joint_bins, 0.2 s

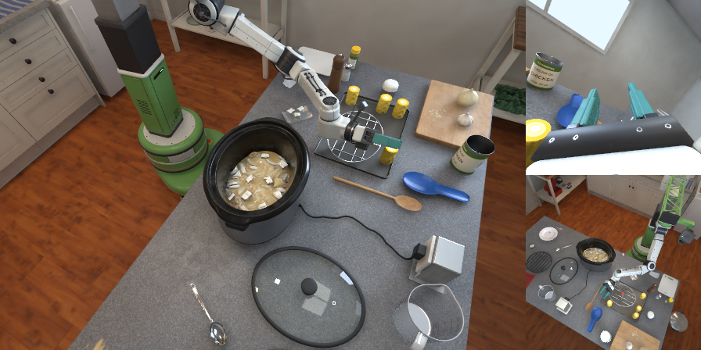R joints -8 59 67 74 42 -41 50, 1086 -310 180, 95 -25 18, -31 -68 66, 52. Torso joints 460. Base. Camera 916 -1010 886, -21 53 -82, 94 33 -3

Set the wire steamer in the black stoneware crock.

113 132 132 148 84 94 174 141 128 128 128 128
